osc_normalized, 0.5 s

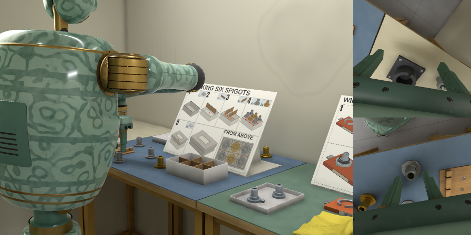R 363 24 55, 0 0 -100, 27 96 0, 42. L 452 353 96, 0 -1 -100, -1 100 -1, 110. Base. Camera -888 -965 471, 84 50 -19, 51 -86 0

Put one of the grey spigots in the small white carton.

[-0.009, -0.009, -0.088, 0.000, 0.000, 0.000, 0.24, 0.000, 0.000, 0.000, 0.000, 0.000, 0.000, -1.00, 0.000, 0.000, 0.000]
